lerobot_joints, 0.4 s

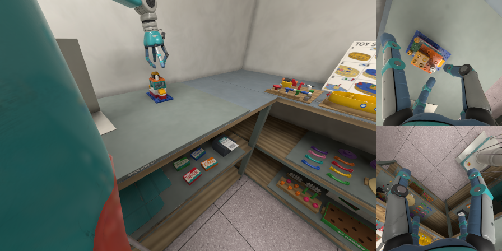R joints 72 73 -47 99 -83 107 133, 456 -360 299, 0 0 -100, 1 100 0, 126, tips 0 -73 123, 72 0 123, 0 72 123, -72 0 123. L joints 59 94 -72 67 -71 73 -30, 426 665 176, 11 -3 -99, 96 -27 12, 26, tips 0 20 123, 92 0 112, 0 -20 123, -92 0 112. Torso joints 464. Base. Head 52 34. Camera 131 69 275, 51 65 -57, 78 -62 0
{"right_j1.pos": 72.1, "right_j2.pos": 72.8, "right_j3.pos": -46.9, "right_j4.pos": 98.5, "right_j5.pos": -83.3, "right_j6.pos": 107.3, "right_j7.pos": 133.4, "right_grip.pos": 100, "right_thumb_x.pos": 0.0, "right_thumb_y.pos": -72.6, "right_thumb_z.pos": 123.2, "right_index_x.pos": 72.4, "right_index_y.pos": 0.0, "right_index_z.pos": 123.3, "right_middle_x.pos": 0.0, "right_middle_y.pos": 72.5, "right_middle_z.pos": 123.2, "right_ring_x.pos": -72.5, "right_ring_y.pos": 0.0, "right_ring_z.pos": 123.2, "left_j1.pos": 59.2, "left_j2.pos": 93.9, "left_j3.pos": -71.9, "left_j4.pos": 67.4, "left_j5.pos": -70.8, "left_j6.pos": 72.9, "left_j7.pos": -30.3, "left_grip.pos": 21, "left_thumb_x.pos": 0.0, "left_thumb_y.pos": 20.0, "left_thumb_z.pos": 123.2, "left_index_x.pos": 92.3, "left_index_y.pos": 0.0, "left_index_z.pos": 112.0, "left_middle_x.pos": 0.0, "left_middle_y.pos": -19.8, "left_middle_z.pos": 123.1, "left_ring_x.pos": -92.3, "left_ring_y.pos": 0.0, "left_ring_z.pos": 111.9, "t1.pos": 464.4, "forward.pos": 0.0, "left.pos": 0.0, "turn_left.pos": 0.0, "pan.pos": 51.6, "tilt.pos": 34.5}

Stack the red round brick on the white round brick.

{"right_j1.pos": 72.2, "right_j2.pos": 72.8, "right_j3.pos": -46.8, "right_j4.pos": 98.5, "right_j5.pos": -83.2, "right_j6.pos": 107.5, "right_j7.pos": 133.4, "right_grip.pos": 100, "right_thumb_x.pos": 0.0, "right_thumb_y.pos": -72.5, "right_thumb_z.pos": 123.2, "right_index_x.pos": 72.3, "right_index_y.pos": 0.0, "right_index_z.pos": 123.3, "right_middle_x.pos": 0.0, "right_middle_y.pos": 72.3, "right_middle_z.pos": 123.3, "right_ring_x.pos": -72.3, "right_ring_y.pos": 0.0, "right_ring_z.pos": 123.3, "left_j1.pos": 64.1, "left_j2.pos": 93.6, "left_j3.pos": -78.8, "left_j4.pos": 88.4, "left_j5.pos": -78.1, "left_j6.pos": 68.1, "left_j7.pos": -8.4, "left_grip.pos": 21, "left_thumb_x.pos": 0.0, "left_thumb_y.pos": 20.5, "left_thumb_z.pos": 123.2, "left_index_x.pos": 95.4, "left_index_y.pos": 0.0, "left_index_z.pos": 109.0, "left_middle_x.pos": 0.0, "left_middle_y.pos": -19.9, "left_middle_z.pos": 123.0, "left_ring_x.pos": -95.4, "left_ring_y.pos": 0.0, "left_ring_z.pos": 109.0, "t1.pos": 463.5, "forward.pos": -0.2, "left.pos": 0.0, "turn_left.pos": 0.0, "pan.pos": 51.5, "tilt.pos": 34.5}
